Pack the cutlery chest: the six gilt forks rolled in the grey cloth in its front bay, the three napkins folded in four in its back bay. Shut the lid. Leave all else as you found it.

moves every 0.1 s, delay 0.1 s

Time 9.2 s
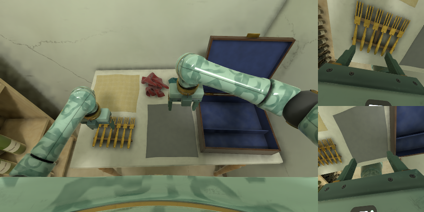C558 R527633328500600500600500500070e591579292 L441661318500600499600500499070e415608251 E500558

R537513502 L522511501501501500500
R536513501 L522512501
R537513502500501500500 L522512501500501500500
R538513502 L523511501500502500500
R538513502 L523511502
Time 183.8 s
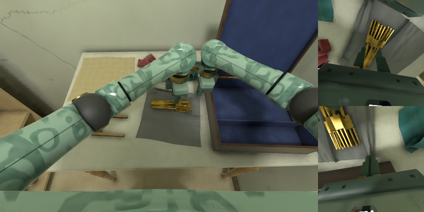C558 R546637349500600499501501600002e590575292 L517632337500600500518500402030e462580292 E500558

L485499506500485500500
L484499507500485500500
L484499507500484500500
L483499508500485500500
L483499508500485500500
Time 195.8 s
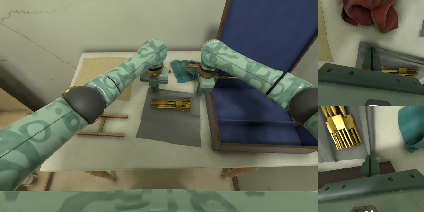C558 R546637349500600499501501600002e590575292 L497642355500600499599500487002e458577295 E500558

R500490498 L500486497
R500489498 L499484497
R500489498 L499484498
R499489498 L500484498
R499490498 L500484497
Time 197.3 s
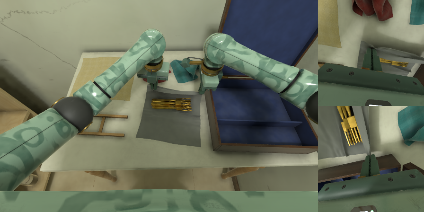C558 R545627343500600505503495600002e597571291 L496627348500600506599501487002e448584292 E500558

R498499485504502501500 L498499483504500500500
R498501485505502501500 L499502483505500500500
R499504484505501500500 L498505482505500500500
R499506484505501500500 L499506482505500500500e487512489
R499507485505502500500 L498507484505500500500
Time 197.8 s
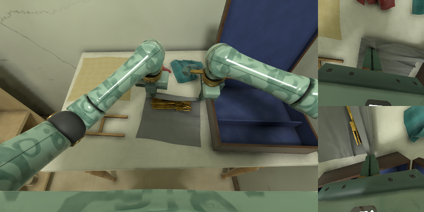C558 R544627336500599514506486599002e603573286 L495627339500599514599502487002e442592286 E500558

R499507487505502500500 L498508486505500500500
R499508488504501500500 L499509488504500500500
R499509489503500500500 L499511489
R499512490502500500500 L499513491502500500500
R499513492502500500500 L499515491502500500500
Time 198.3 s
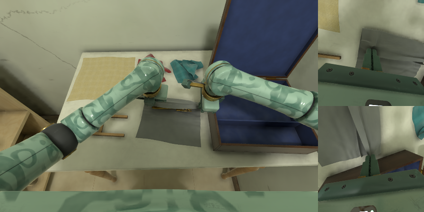C558 R544632329500598522508478597002e607576281 L495632332500598522599503488002e437597280 E500558

R499514493502500500500 L499517493502500500500
R499514494502500500500 L499517494502500500500
R500509496502500500500 L500510497
hold
R500500499 L500500499
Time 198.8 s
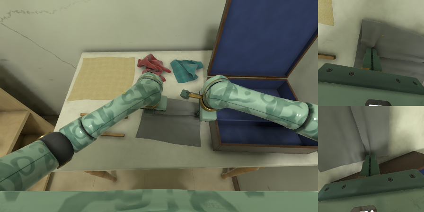C558 R543639325500597525508475596002e607580277 L494640328500597525599503488002e435600276 E500558

hold
hold
L500499500
hold
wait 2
R500499500500500500524 L500499500501500500525
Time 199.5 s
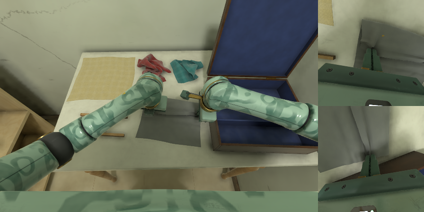C558 R543639325500597526508475596002e607580277 L494640328500597525599503488002e435600276 E500558

hold
L500500499
hold
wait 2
R500497499499500500500 L500497499499500500500
R500491499498500500500 L499490499498500500500
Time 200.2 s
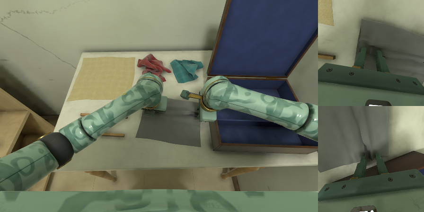C558 R543639325500597526508475596026e607580277 L494640328500597526599503488027e434600276 E500558

R499485499497500500500 L499485498497500500500
R499483498497500500500 L499483497496500500500
R499486497497500500500 L500486496497503500500
R500493498497500500500 L500493496498510501500
R499498497497500500500 L499499496498514502500
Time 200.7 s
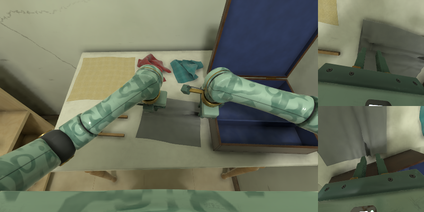C558 R543632325500598521508479598026e607577280 L494633327501598521599502486027e436599277 E500558

R498500496498501500500 L499500495498516502500
R498500495498501500500 L499500495498516502500
R498500495498500500500 L498500494498516502500
R498499494498500500500 L498500494498516502500
R498499493498501500500 L498500494498516502500
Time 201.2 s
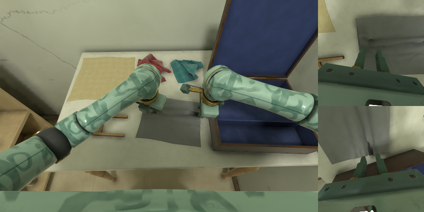C558 R542632323500599516509484598026e607576281 L493633325503599517591505458027e433598279 E500558

R498500492498501500500 L498500493498516502500
R498500492498500500500 L498500492498516502500
R497500491498500500500 L498500492499516502500
R497500490497501500500 L498500492499516501500
R497500489 L498500491498515501500
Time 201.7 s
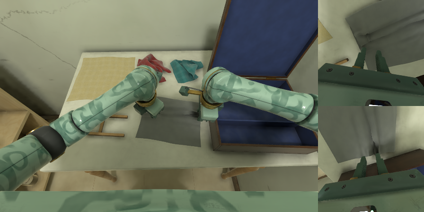C558 R541632319500599513509487599026e607576281 L492633321504599513574506433027e430597279 E500558

R497499489498501500500 L497500491498515502500
R497500488498500500500 L497500491498516502500
R496500488498500500500 L497500490498516502500
R496500487497501500500 L497500489498516502500
R496500486 L497500488498516502500
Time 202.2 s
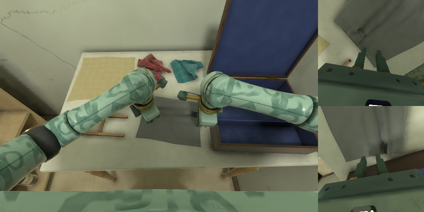C558 R540632313500600509511491599026e606576281 L491633316504600508551505414027e427596279 E500558

R496500485498500500500 L496500488498516502500e496501497
R496500484498500500500 L496500488498516502500
R495500484497501500500 L496500488498515502500
R495500484 L496501488499515502500
R495500483498500500500 L496501487498516501500
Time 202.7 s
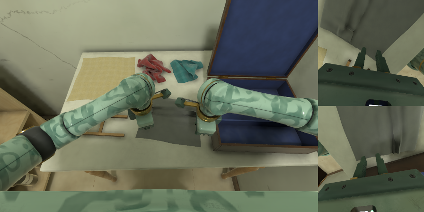C558 R537632305500600504512496599026e606577281 L489634310503600504523503403027e424596278 E500558

R495501482497500500500 L495501486498516501500
R495501481 L495500486498516502500
R495500481498501500500 L495501486498516502500e496501497
R496500484498501500500 L496500488499513502500e498502497
L498500493
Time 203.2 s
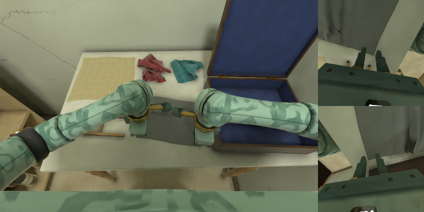C558 R534633295500600501513499599026e605578280 L487634303501600500492500400027e421596277 E500558

hold
R500500500 L500500500499500500500
hold
hold
R500508502 L501508500
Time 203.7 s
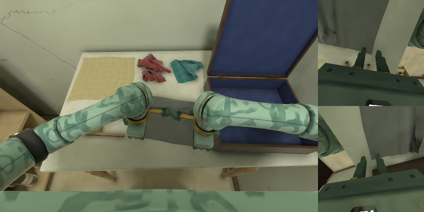C558 R534633293500600500513500599026e605578280 L486634301500600499487499401027e421596277 E500558

R500516504e498511491 L501516501
R500516504e498512491 L500516501
R500513502e499508494 L500513501
R500510501 L499510501
R500507500 L500507500
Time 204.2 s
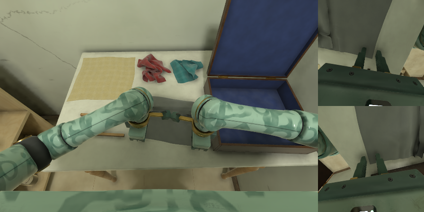C558 R534639295500600499513501599026e604583278 L486641302500600499487499401027e422600273 E500558

R500504500 L500504500
R500503500 L500503500
hold
L500502499500500500500
R500500500
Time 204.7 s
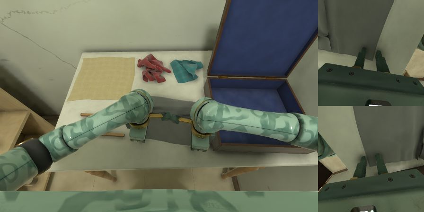C558 R534642295500600500513500599026e604584277 L486643302500600500487500401027e422600272 E500558

hold
R500500500500500500496 L500502499500500500496
hold
L500502499499500500496
L500502499499500500496
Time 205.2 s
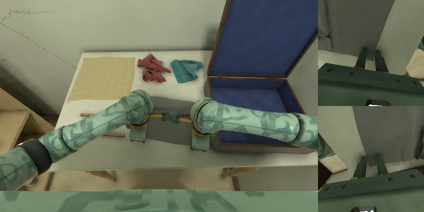C558 R534642295500600500513500599026e604584277 L486643302500600501487501401022e422600271 E500558

hold
R500500499500500500497
hold
hold
R500500500500500500496 L499502499499500500496
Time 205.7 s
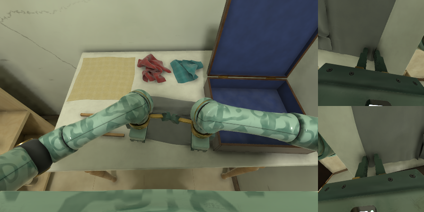C558 R534642295500600500513500599019e604584277 L486643302500600500487500401019e422600272 E500558

hold
R500500500500500500497 L499502499499500500497
hold
hold
R500500500500500500497 L500502499500500500497
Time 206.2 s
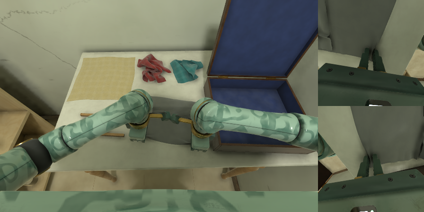C558 R534642295500600500513500599012e604584277 L486643302500600500487500401013e422600272 E500558

L500502499500500500497
R500500499500500500497 L499502498499500500497
hold
R500500500500500500505
L500502499500500501504
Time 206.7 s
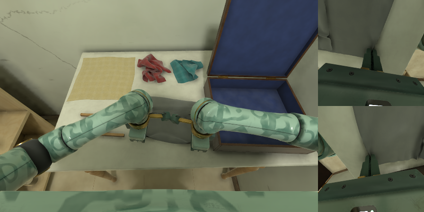C558 R534642295500600500513500599003e604584277 L486643302501600500487500401004e422600271 E500558

R500500500500500500497 L500502499500500501497
R500500500500500500497 L499502500500500500497
hold
hold
hold
R500500500500500500505 L500502500499500500505
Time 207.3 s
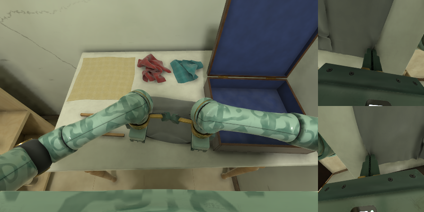C558 R534642295500600500513500599002e604584277 L486643302500600500487500401002e422600272 E500558

hold
hold
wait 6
R500493503 L500495502
R500485505 L500488504
R501482505 L500483505
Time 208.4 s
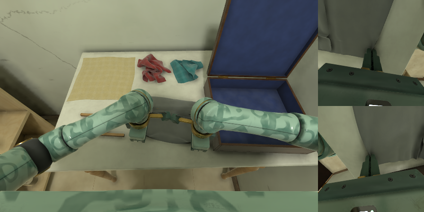C558 R534641295500600500513500599002e604583277 L486642302500600499487499401003e422600272 E500558

R501482504 L500481504
R501482504 L501481504
R501483504 L501483505e501492511
R500490503 L500490503
R500496501
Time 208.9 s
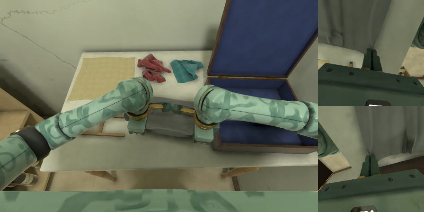C558 R535631298500600500513500599002e605578281 L487633305500600499487499401003e422595279 E500558

hold
hold
R501487508 L501488507
R502474517 L502477515
R502471522 L503475519
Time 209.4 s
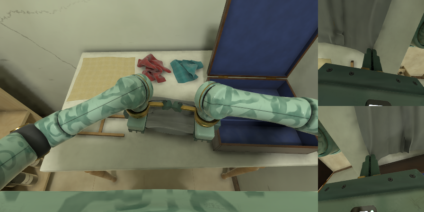C558 R535628299500600500513500599002e605576283 L487630306500600499487500401003e422593281 E500558

R503474522 L503479520e502476522
R503478523 L503481521
R503482525 L502483522
R503486526 L503486523
R503489527 L503489525501500500500
